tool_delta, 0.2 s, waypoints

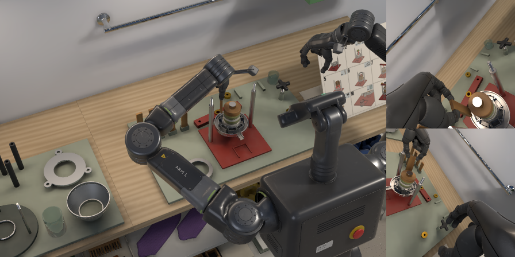R 382 1150 1311, 0 100 0, -82 0 58, 43, tips 15 18 124, 23 76 125, 6 76 125, -9 40 66, -21 39 59. L 80 1213 1252, 3 100 1, 4 1 -100, 8, tips 15 -32 124, 16 -64 125, 7 -45 64, -10 -42 57, -22 -41 52. Base. Camera 1434, -1 74 67, 100 1 0

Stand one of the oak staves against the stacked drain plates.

R500501500500501500499t500500500i500500500m500499500r500500499l499500500 L497501526499500502492t501493498i501507498m500500500r500501501l501501501 B500501500
